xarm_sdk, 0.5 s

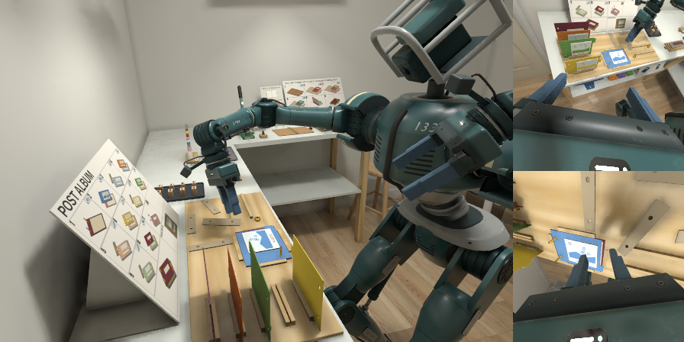R 516 -165 878, -13 33 -94, 11 -93 -34, 40. L 326 198 1065, 56 -50 -66, -63 -77 4, 110. Base. Camera 737 539 1269, -36 -86 -36, -91 40 -4
right.set_servo_cartesian([516.4, -164.9, 878.2, -160.0, 5.2, 8.3])
right.set_gripper_position(307)
left.set_servo_cartesian([326.0, 197.5, 1065.0, 176.7, -48.6, -36.9])
left.set_gripper_position(850)
base.move(0.0, 0.0, 0.0)

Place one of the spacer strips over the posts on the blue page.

right.set_servo_cartesian([568.5, -143.8, 869.3, -181.4, -30.8, -3.7])
left.set_servo_cartesian([325.9, 197.4, 1065.5, 176.7, -48.6, -36.9])
base.move(0.0, 0.1, 0.0)
